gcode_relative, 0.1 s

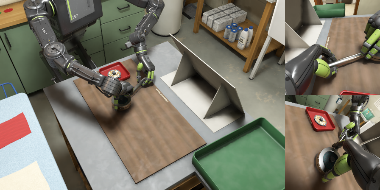R 576 -174 49, 0 0 -100, -39 92 0, 96, tips 15 -12 123, 24 105 124, 7 107 126, -10 40 66, -21 39 60. L 549 -8 28, 7 -50 -86, -99 -15 0, 17, tips 15 -32 124, 24 -63 125, 7 -64 125, -10 -43 56, -22 -42 51. Base. Camera 1243 -718 1001, -47 49 -73, 72 69 0

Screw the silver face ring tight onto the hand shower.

T1 G91 G1 X0.4 Y-1.0 Z-0.3 A0.0 B0.0 C0.0 S92.3
T1 M100 (thumb) 0.0 9.7 0.4
T1 M100 (index) 0.0 -10.0 1.0
T1 M100 (middle) 0.0 -11.0 0.0
T2 G91 G1 X0.0 Y0.0 Z0.0 A0.0 B0.0 C0.0 S1.5
